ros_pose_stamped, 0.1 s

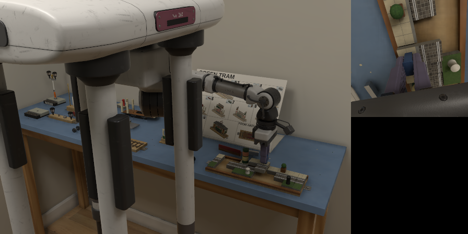R 558 -227 55, 0 -1 -100, -100 0 0, 13. Base. Camera -561 -545 655, 79 49 -36, 52 -86 -2
pose: {position: {x: 0.5577, y: -0.2272, z: 0.0547}, orientation: {x: 0.707, y: -0.708, z: 0.006, w: 0.003}}
gripper: {position: 0.0130}
base: {forward: 0.0000, left: 0.0000, turn_left: 0.000}

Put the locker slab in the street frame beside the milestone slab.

pose: {position: {x: 0.5577, y: -0.2272, z: 0.0487}, orientation: {x: 0.707, y: -0.707, z: 0.007, w: 0.003}}
gripper: {position: 0.0000}
